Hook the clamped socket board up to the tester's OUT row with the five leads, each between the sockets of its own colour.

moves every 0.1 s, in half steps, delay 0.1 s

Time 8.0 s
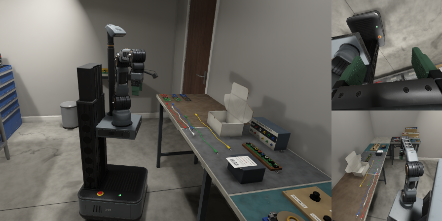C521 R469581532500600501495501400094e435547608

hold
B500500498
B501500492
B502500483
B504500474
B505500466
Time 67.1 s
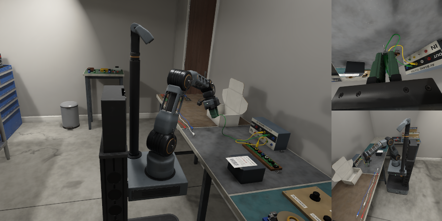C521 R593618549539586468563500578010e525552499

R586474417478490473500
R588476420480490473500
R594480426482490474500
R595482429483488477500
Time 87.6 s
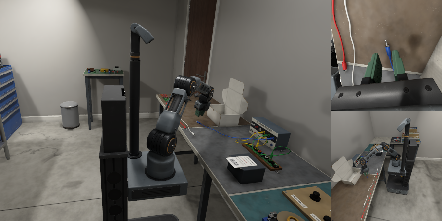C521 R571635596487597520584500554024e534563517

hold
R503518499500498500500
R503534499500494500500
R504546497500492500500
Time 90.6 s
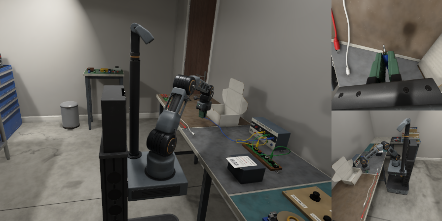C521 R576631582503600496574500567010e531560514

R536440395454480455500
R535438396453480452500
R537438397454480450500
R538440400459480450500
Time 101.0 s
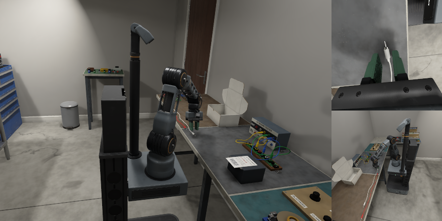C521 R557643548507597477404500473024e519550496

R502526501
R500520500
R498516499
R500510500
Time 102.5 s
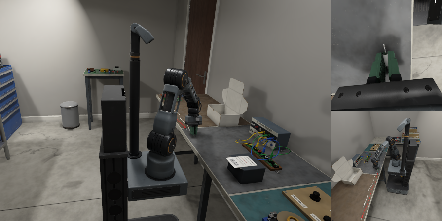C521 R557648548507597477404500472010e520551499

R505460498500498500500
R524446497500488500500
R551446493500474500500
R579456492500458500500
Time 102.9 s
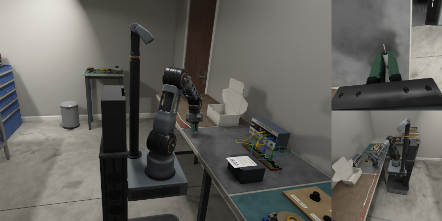C521 R560640548508597478406500466010e519549495

R599472489498448499500
R608480490498444499500
R610480489499444497500
R609480491501442498500
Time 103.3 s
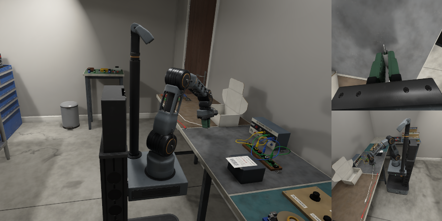C521 R581634546515597482424499435010e524551496

R611482492500442500500
R609484491500442500500
R609484491499442497500
R609484491499442497500
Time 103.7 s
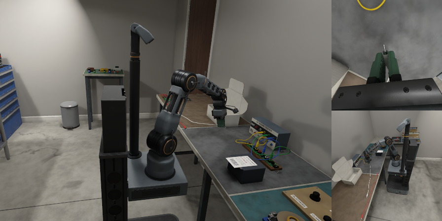C521 R603630544520597490457499410010e533554497

R609484491501442498500
R609486491500442500500
R604488492500444500500
R599494494501450498500
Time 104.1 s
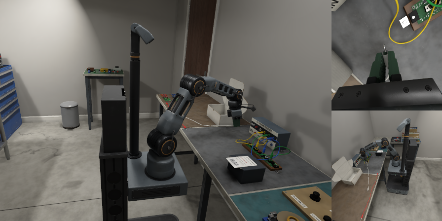C521 R626627542523597499497500400010e546560499

R589500495501456498500
R572516500499470497500
R554532504498484499500
R536536506
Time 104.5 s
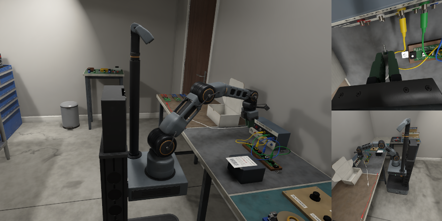C521 R643629542522597505523500403010e558570501

R522528505
R510516503
R504506502
hold
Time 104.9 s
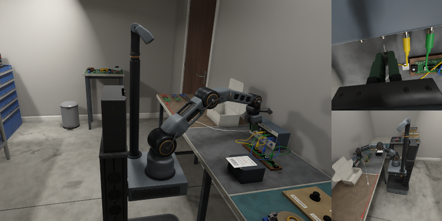C521 R647634543522597505524500403010e561573503

hold
R506496501
R512496502500498500500
R515498501
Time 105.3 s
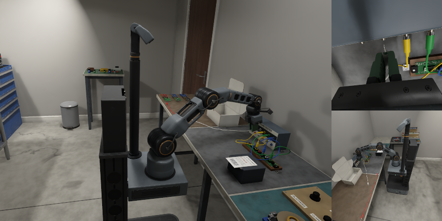C521 R648633543522597505525500403010e562575503

R511498501
R508498502
R508500502
hold
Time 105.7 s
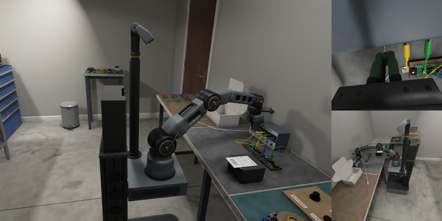C521 R650633543522597505525500403010e563577503

R504500502
hold
hold
R508500502
R516500504
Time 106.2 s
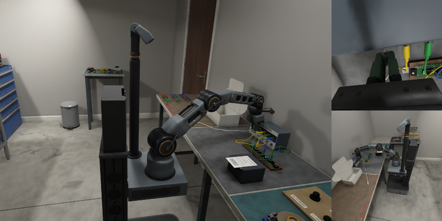C521 R651633543522597505525500403010e564578504

R520500506
R520500506
R523500508
R525502509
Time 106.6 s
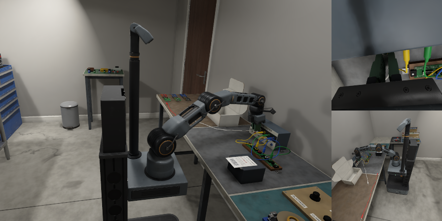C521 R653633544521598505525499403010e567582505

R520500506
hold
R515500506
hold
hold
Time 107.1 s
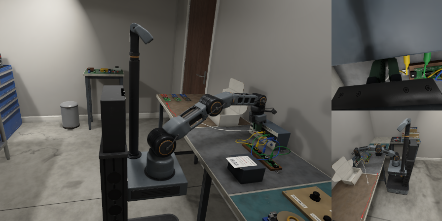C521 R654633544520598504525499403010e568584505

R507500504
R499500502503500495510
R497500501503500495508
hold
hold
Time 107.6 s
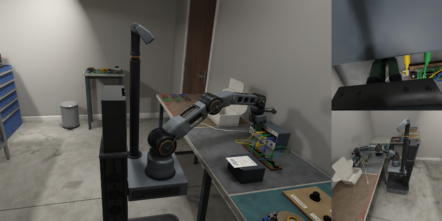C521 R654633544522597506524500403010e566581504

hold
hold
R500496500
R494480499
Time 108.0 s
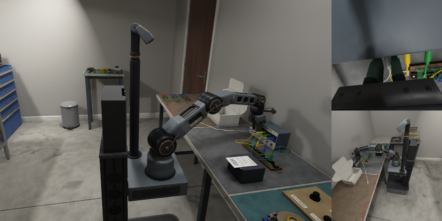C521 R653633544523597506525500403018e566580504

R486462497
R472444494500496500500
R458438498499490502506
R437444516498466504500
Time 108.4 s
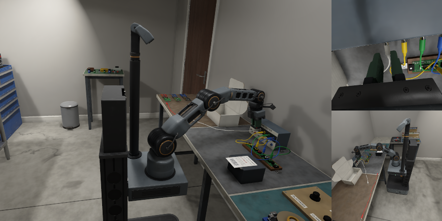C521 R648623543522597506528500404018e561573503

R421458537496438507500
R412474555496422507500
R410484563495420504500
R407494568496424503500
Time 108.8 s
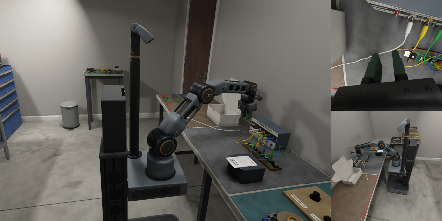C521 R631616553514598513570500429024e551565503

R407500572496428503500
R407506575498434504500
R409508576499438502500
R409510576500440500500
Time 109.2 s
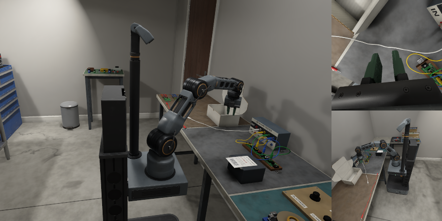C521 R611617569505599516595500470024e543562506

R409512576500440500500
R410514579502442501500
R411514577502442501500
R412514575502446501500
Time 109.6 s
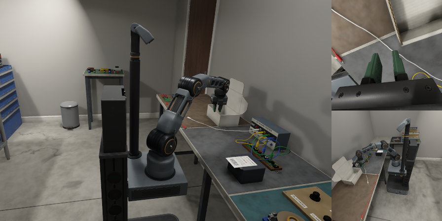C521 R593620585498598518599500512024e538562512

R411516577502448501500
R411518577502452501500
R411522577504454502500
R410524574505458503500
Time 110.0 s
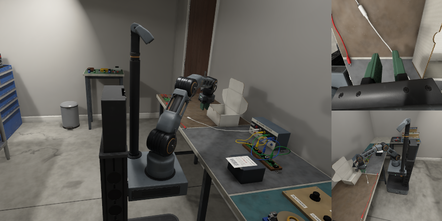C521 R574624601491598517589500546024e534565520

R413526573507462504500
R424532566507470504500
R440538552504478505500
R463540530503486504500
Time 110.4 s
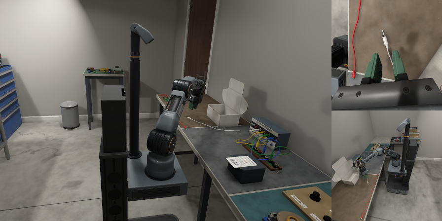C521 R558630614485597518576500565024e531571528

R483536514
R496520503
R500506500
hold
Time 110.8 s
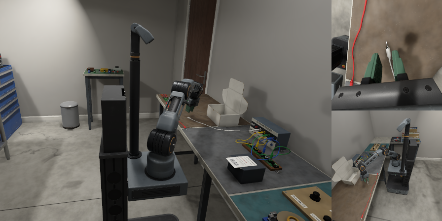C521 R555635616483597518574500567024e531573530

hold
R504518497
R506534494500498500500
R507546495
R506544494
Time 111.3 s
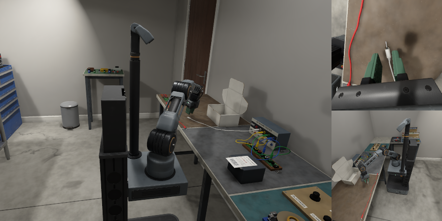C521 R556641615483597518573500568024e531573530

R502538496
R501526498
R500520500
R502516501
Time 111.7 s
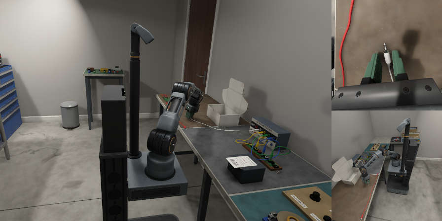C521 R557647615483597518573500568024e532575531

R501510498
R501504498
hold
R500500500500498500476
hold
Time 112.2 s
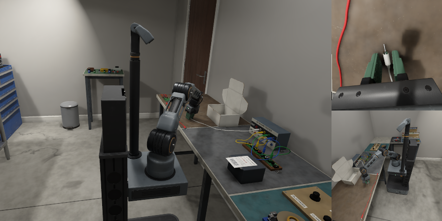C521 R557649615483597518573500568024e532575532

hold
hold
R500500500
hold
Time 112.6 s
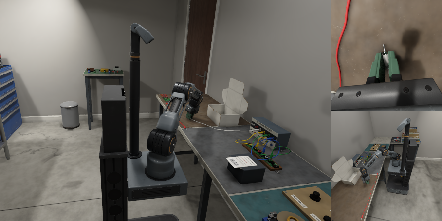C521 R557649615483597518573500569010e532575532

hold
hold
R500478500
R503456495499500497500
R517436473491498491500
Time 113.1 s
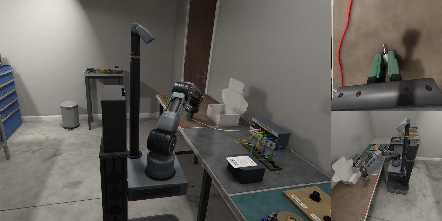C521 R557645614484597517573500569010e532574531

R534434450482494483500
R552440428473490474500
R563452411470488468500
R568456403467486464500
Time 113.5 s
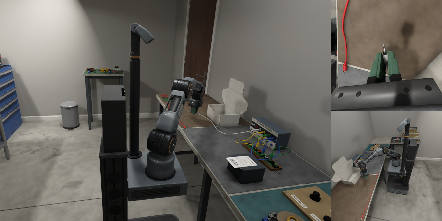C521 R567633601499600501568500573010e531568525

R569454401466486461500
R570452404466486461500
R570454404468486462500
R571454402471486462500
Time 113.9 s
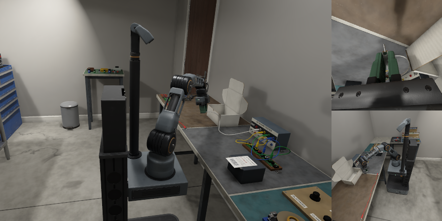C521 R581623581526594480560500580010e529561517

R570454404472486460500
R571456402473486461500
R568462403476486464500
R566470399480486466500
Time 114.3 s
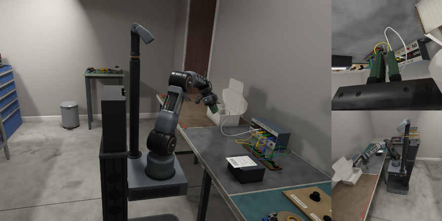C521 R595614561552579469551500586010e526555506

R564476398483486468500
R564480398484486471500
R562482397486486472500
R560486396486484475500
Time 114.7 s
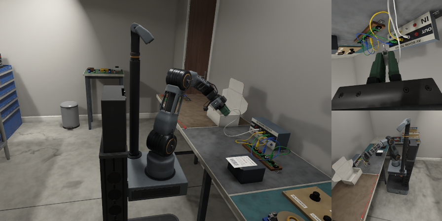C521 R608610541571563467542500591010e522550495

R559490395488484475500
R559494395492486477500
R559496395492486477500
R558496397491484479500
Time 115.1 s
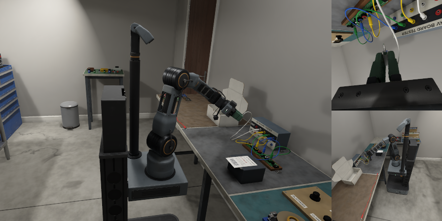C521 R621608519583548472533500595010e519548485

R558498397493484480500
R557502399495486479500
R557508399495486479500
R559520402494486481500
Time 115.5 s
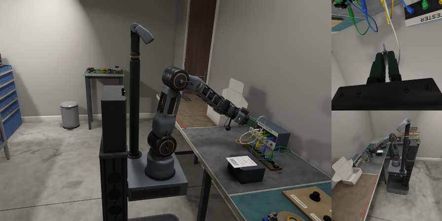C521 R633608498592534479522500598010e519547481

R557534410495488484500
R546560436497492489500
R533580463498496495500
R521582486
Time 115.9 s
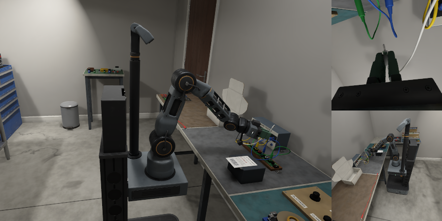C521 R642618485595526485516500599010e531550481

R513572493
R504556497
R500544500
R500524500
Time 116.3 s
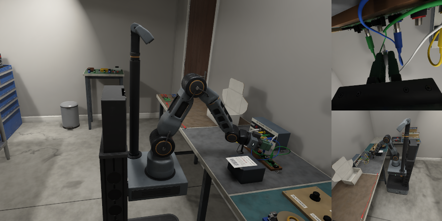C521 R644631484595526484516500599010e541554482

R500508500
hold
hold
R500508500501500498500
R499514497
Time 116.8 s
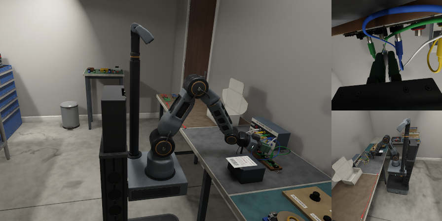C521 R644632484595526485516500599010e542554482

R501514498499500497500
R500510500
R500510500
R500508500
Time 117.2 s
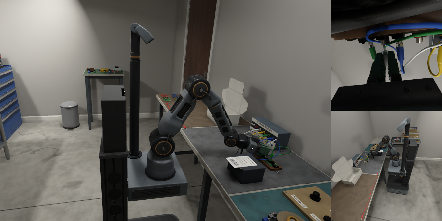C521 R644635484596524484516500599010e544556483

hold
R500504500
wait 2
R500510500
R500516500
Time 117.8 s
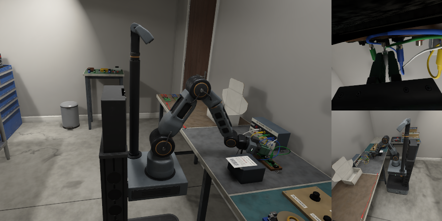C521 R644635484596524484516500599010e545556483

R500522500
R500524500
R500526500
R500530500
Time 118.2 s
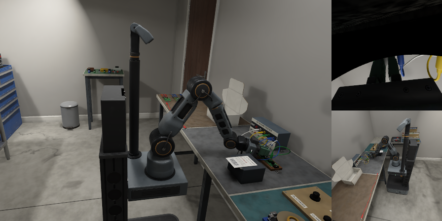C521 R644637484596522484516500599010e547557483

R500530500
hold
hold
hold
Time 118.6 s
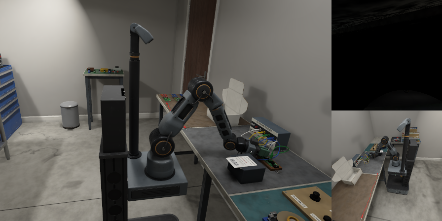C521 R644638484597521484516500599010e548558483

hold
R500516500
R500510500
R500504500
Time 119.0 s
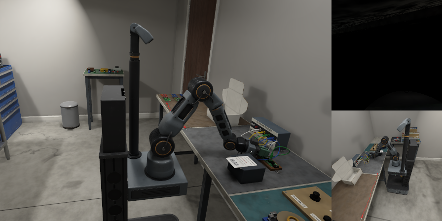C521 R644638484596522484516500599010e547557483

R500500500
R500502500
R500508500
R500512500
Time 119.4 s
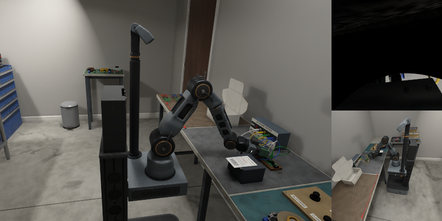C521 R644638484596524485516500599010e547557483

R500518500
R500524500
R500528500
hold
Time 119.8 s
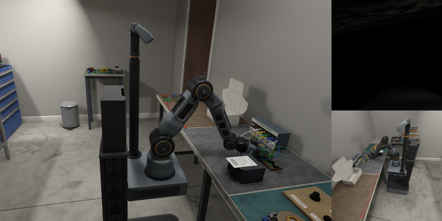C521 R644638484597521484516500599010e548558483

R500528500
hold
hold
R500512500
R500500500502500508510
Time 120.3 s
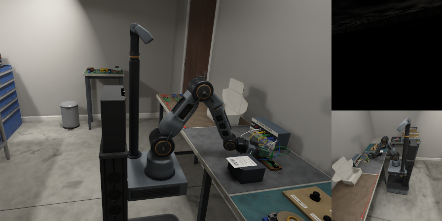C521 R644638484596521484516500599010e548558483

R500498500501500507508
R500496500
hold
hold
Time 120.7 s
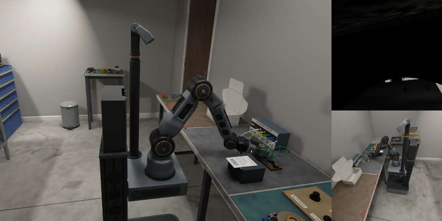C521 R644638484596524484516500599018e546557483

hold
R498500499
R483490502
R468478505
R457460509
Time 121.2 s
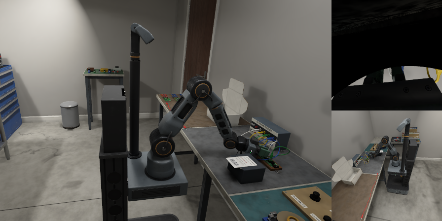C521 R641636484596524484516500599018e543555483

R454446509501502498506
R448436513499520490500
R441436521497540485500
R439450529493560478500
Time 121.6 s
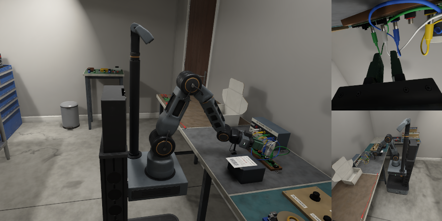C521 R631625486595520476525500597018e530550484

R438464530490572476500
R434478537490578485500
R425484546497582496500
R421492555510582507500
